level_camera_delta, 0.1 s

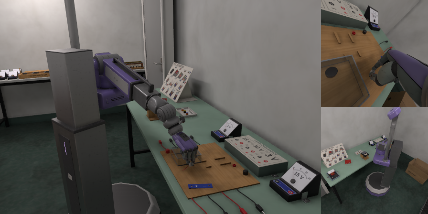R 103 561 963, 0 100 0, 71 0 -70, 0, tips 16 41 121, 16 64 122, 6 33 76, -8 29 68, -17 31 60. Base. Camera 606, -1 31 95, 100 4 0

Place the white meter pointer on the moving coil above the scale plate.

R501497501500499500500t500506498i501495499m500500500r500500498l501500501 B500500500
